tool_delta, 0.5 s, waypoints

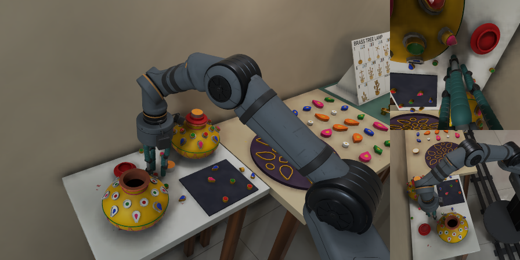R -75 643 653, 0 100 0, -100 0 8, 31. Base. Camera 1426, 4 59 81, 100 -7 0

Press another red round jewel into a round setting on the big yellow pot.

R500500504500500500469 B500500500
